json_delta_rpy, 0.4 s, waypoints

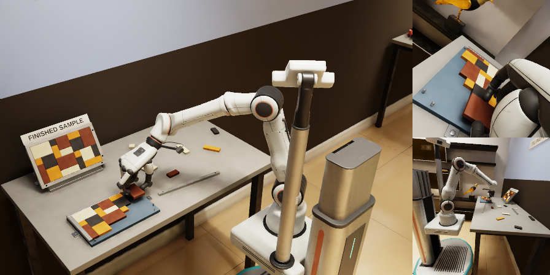R 468 427 886, 0 19 -98, 0 98 19, 27, tips 23 34 155, 23 100 157, 9 64 89, -15 61 80, -31 60 73. Base. Camera -754 1153 1982, 64 -57 -52, -66 -75 2

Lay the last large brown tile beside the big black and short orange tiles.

{"arm": {"position": {"x": 2.3, "y": 7.0, "z": -16.0}, "rotation": {"roll": 0.1, "pitch": -0.1, "yaw": 0.0}, "grip": 0.09, "thumb": {"thumb_x": 0.6, "thumb_y": 10.2, "thumb_z": -2.5}, "index": {"index_x": 1.2, "index_y": -9.5, "index_z": -3.4}, "middle": {"middle_x": 0.0, "middle_y": 0.0, "middle_z": -0.1}, "ring": {"ring_x": 0.1, "ring_y": -0.3, "ring_z": 0.0}, "little": {"little_x": 0.9, "little_y": -0.5, "little_z": 0.5}}}
